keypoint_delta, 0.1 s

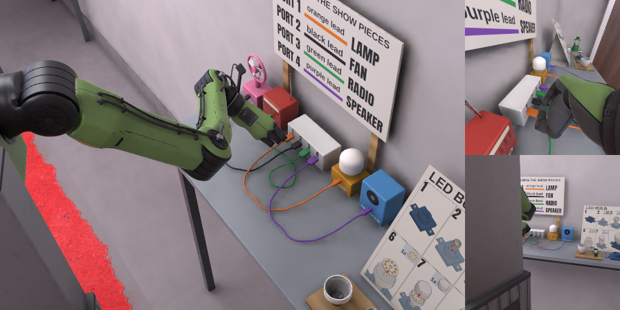R 33 1070 1035, 49 84 23, 54 -8 -84, 5, tips 17 33 107, 18 61 108, 6 43 74, -10 40 66. Base. Camera 1127, -6 74 67, 100 8 0

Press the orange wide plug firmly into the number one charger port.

R504499491496499505501499498t500500500i500500500m500500500r500500500 B499500498
